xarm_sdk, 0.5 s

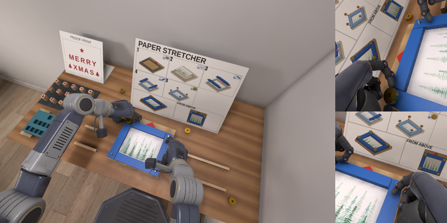R 408 -59 846, 1 43 -90, 100 -3 -1, 47, tips 16 4 123, 15 89 124, 6 43 74, -10 40 66, -22 39 59. L 482 124 834, 0 0 -100, -71 70 0, 12, tips 7 -29 106, 28 -66 108, 6 -45 69, -10 -42 61, -21 -40 56. Base. Camera 261 -104 1470, 45 12 -88, 33 -94 4
right.set_servo_cartesian([407.8, -59.1, 846.2, -179.6, -25.5, 88.4])
right.set_gripper_position(418)
right.move_thumb(16.1, 4.0, 123.2)
right.move_index(15.0, 89.0, 123.5)
right.move_middle(6.4, 43.5, 74.4)
right.move_ring(-9.8, 40.1, 66.2)
right.move_little(-21.6, 39.0, 59.4)
left.set_servo_cartesian([482.3, 124.4, 833.6, 179.9, 0.1, -134.6])
left.set_gripper_position(107)
left.move_thumb(6.8, -28.7, 106.4)
left.move_index(27.6, -66.1, 108.4)
left.move_middle(6.3, -45.4, 69.1)
left.move_ring(-9.7, -41.7, 61.5)
left.move_little(-21.1, -40.4, 55.7)
base.move(0.0, 0.0, 0.0)

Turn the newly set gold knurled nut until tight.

right.set_servo_cartesian([404.1, -59.1, 837.7, -178.8, -25.1, 88.2])
right.set_gripper_position(452)
right.move_thumb(11.2, 1.0, 123.4)
right.move_index(13.2, 89.4, 123.4)
right.move_middle(6.4, 43.5, 74.6)
right.move_ring(-9.8, 40.1, 66.3)
right.move_little(-21.6, 38.8, 59.8)
left.set_servo_cartesian([482.5, 124.0, 833.5, 179.9, 0.1, -134.6])
left.set_gripper_position(0)
left.move_thumb(16.7, -34.4, 104.9)
left.move_index(18.7, -58.0, 106.3)
left.move_middle(6.3, -45.4, 68.3)
left.move_ring(-9.8, -41.7, 60.8)
left.move_little(-21.1, -40.5, 55.3)
base.move(-0.2, 0.1, 0.0)
